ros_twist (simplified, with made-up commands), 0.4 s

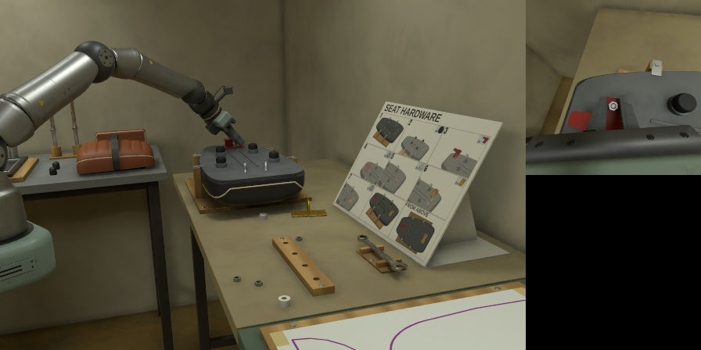R 852 123 123, 63 -20 -75, -29 -96 1, 19. Base. Camera -272 -1050 418, 70 67 -25, 68 -73 -4

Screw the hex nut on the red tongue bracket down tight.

twist: {linear: {x: 0.002, y: 0.000, z: -0.001}, angular: {x: 0.01, y: 0.00, z: 0.47}}
gripper: {position: 0.019}
cmd_vel: {linear: {x: 0.000, y: 0.000}, angular: {z: 0.000}}
